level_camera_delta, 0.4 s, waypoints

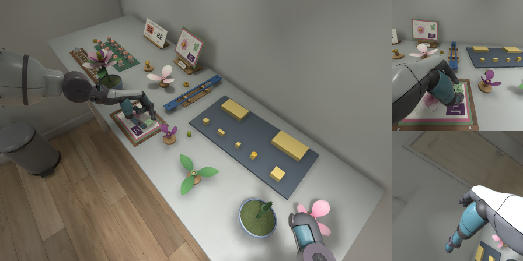R 161 187 13, 31 -7 95, 95 -2 -31, 119, tips 21 -14 152, 30 130 154, 6 130 155. L -181 591 499, 46 82 -34, -58 0 -81, 15, tips 22 -34 153, 23 -84 155, 9 -55 86. Camera 1473, 1 79 61, 100 -1 0

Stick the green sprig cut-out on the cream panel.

R500500500t500500500m500500500 L499503500500501500499m500500500
